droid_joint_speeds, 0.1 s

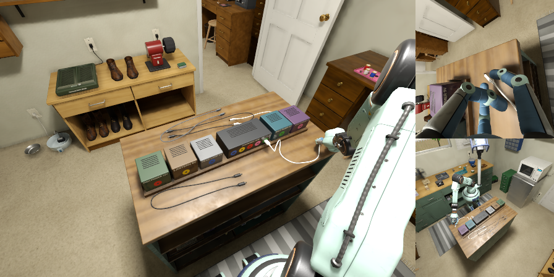R joints 62 38 113 144 27 28, 315 -538 908, 50 -53 -68, -47 50 -73, 28, tips 0 28 102, 16 9 147, -17 9 147. Torso joints 279. Base. Camera 43 176 1527, 60 -28 -75, -43 -90 0

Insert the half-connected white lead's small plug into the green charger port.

[-0.04, 0.02, -0.02, 0.07, -0.01, -0.04, 0.80, 0.000, 0.000, 0.000, 0.000, 0.000, 0.000, 0.000, 0.000, 0.000, 0.000, 0.000, 0.000, 0.00]
